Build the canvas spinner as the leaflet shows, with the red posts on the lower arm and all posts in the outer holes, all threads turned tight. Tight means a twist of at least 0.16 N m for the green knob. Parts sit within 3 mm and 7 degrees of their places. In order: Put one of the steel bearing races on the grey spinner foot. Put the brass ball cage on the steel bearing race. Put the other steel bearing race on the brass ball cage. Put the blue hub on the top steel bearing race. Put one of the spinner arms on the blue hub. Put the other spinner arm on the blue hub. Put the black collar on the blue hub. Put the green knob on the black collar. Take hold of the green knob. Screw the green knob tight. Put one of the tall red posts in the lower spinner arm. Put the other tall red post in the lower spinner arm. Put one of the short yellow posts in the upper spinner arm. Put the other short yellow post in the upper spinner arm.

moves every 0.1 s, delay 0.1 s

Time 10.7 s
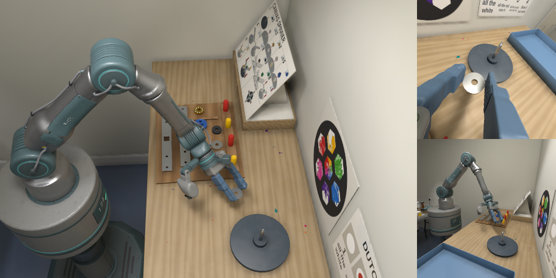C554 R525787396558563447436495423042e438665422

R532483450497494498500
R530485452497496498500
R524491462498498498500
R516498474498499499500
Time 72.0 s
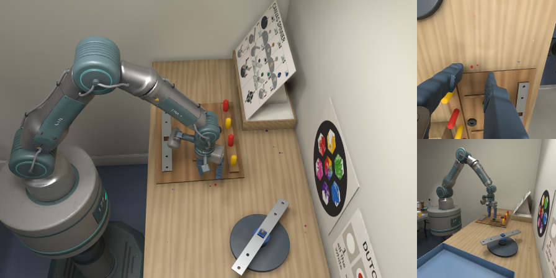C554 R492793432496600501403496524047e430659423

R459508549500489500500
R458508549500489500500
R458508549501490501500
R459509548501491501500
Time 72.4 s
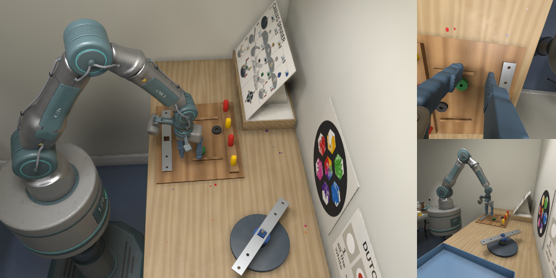C554 R472797456496600499400496505047e422656438

R460511547501492501500
R464513543501493501500
R470516536501495501500
R481516523501497500500
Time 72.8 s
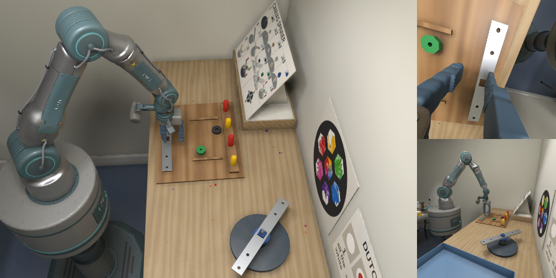C554 R455803476495600498400495493047e418658450

R491515511
R497508503
R499502500
hold
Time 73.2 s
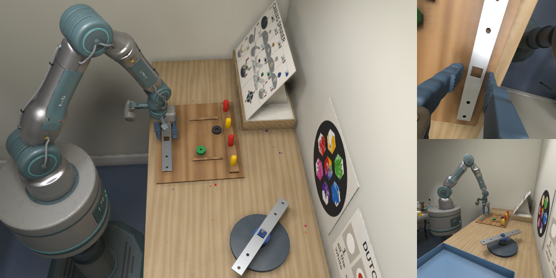C554 R452808481495600499400495492047e419661454

hold
hold
hold
R500499497
hold
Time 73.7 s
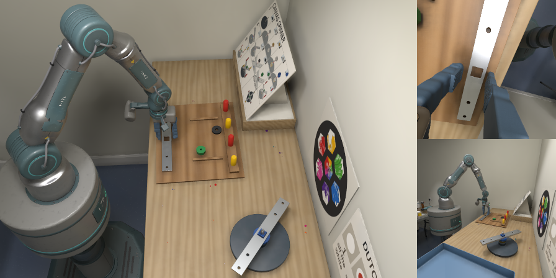C554 R452808480495600499400495492047e419661454

hold
hold
R499500500
R499502500
R499503500
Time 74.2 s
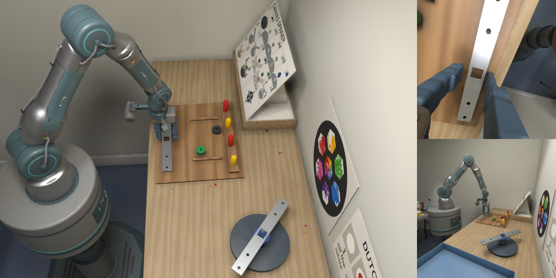C554 R452809480495600499400495492047e420661454

R499504499501500500500
R499505499
R499505499
R499504499
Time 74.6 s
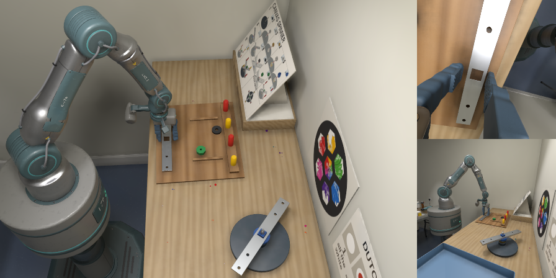C554 R452811480495600500400495492047e421662455

R499503499
R499502499500500500500
R499502499
R499502499
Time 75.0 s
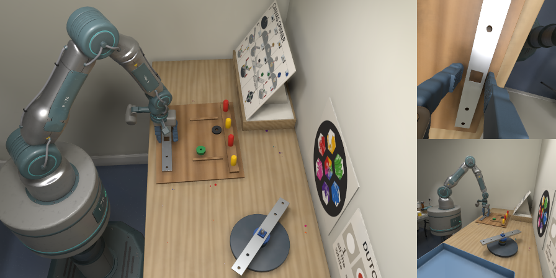C554 R452813480495600500400495492047e422663456

R499501499
R499501499
R499499499
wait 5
R500499499500500500460
R501498499500500500460
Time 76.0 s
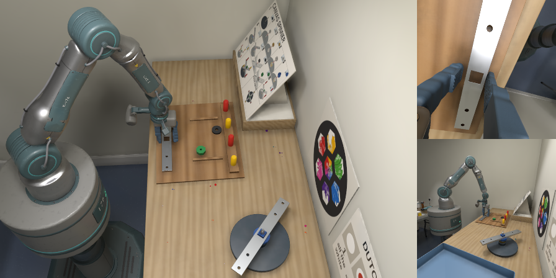C554 R452814480495600500400495492047e423664456

R501498500500500500460
R500499500500500500461
R499499499
hold
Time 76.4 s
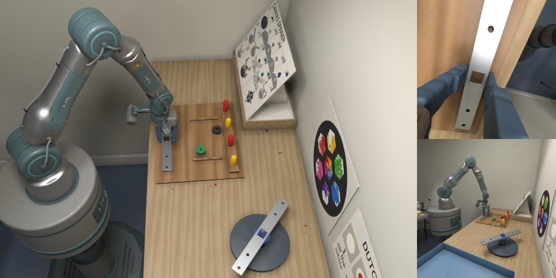C554 R452814480494600499401494492037e423664456

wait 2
R499489499
R501479497500501500500
R509467489500506499500
R518460479500512499500
